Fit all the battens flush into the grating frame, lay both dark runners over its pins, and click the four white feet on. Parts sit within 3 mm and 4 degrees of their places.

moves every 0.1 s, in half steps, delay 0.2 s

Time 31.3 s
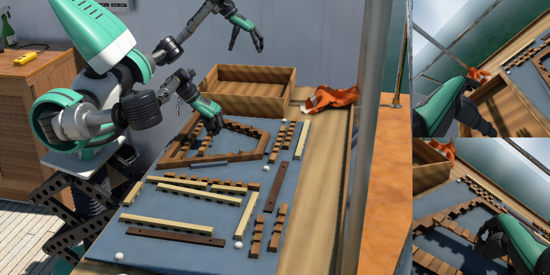C528 R497689619501599512596502473001t514532625i521561625m506534576r488562622l481533563e452630536 L532642693500600501405500533096t515512623i521394624m504394625r488393622l472396602e456651729

R500502500500502502500
R500506500501504504500
R500508500499504504500
R500506502499502504500
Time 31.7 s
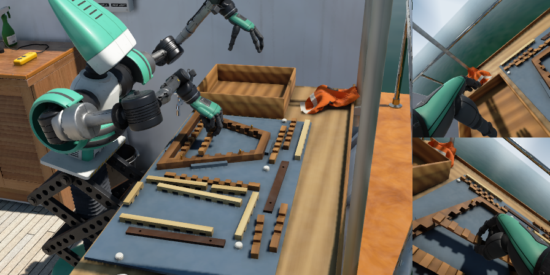C528 R497690619500599512596503472001t514532625i521561625m506534576r488562622l481533563e452631537 L532642693500600501405500533096t515512623i521394624m504394625r488393622l472396602e456651729

R500506502499502504500
R498506502
R498506500500502502500
R500506498
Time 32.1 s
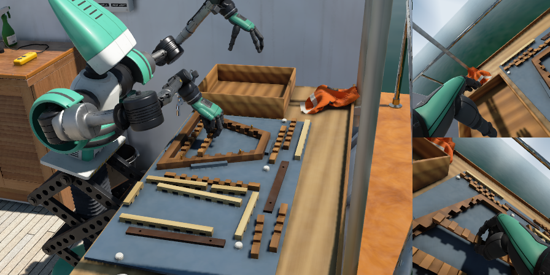C528 R497691619497599511595506471001t514532625i521561625m506534576r488562622l481533563e453632538 L532642693500600501405500533096t515512623i521394624m504394625r488393622l472396602e456651729

R502504500
R500502502
hold
R498500500
